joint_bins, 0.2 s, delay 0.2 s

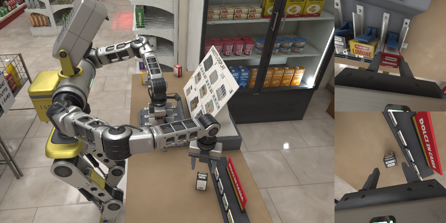R joints 102 46 -107 64 -79 87 -55, 548 -358 120, 0 0 -100, 95 -32 0, 62. L joints 105 -2 -104 82 -72 78 80, 403 -83 111, 0 0 -100, 0 -100 0, 45. Torso joints 407. Base. Camera 368 -940 844, 6 79 -61, 100 -9 -1

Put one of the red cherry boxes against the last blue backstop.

128 128 128 128 128 128 128 145 128 128 128 127 128 128 128 89 128 128 128 128
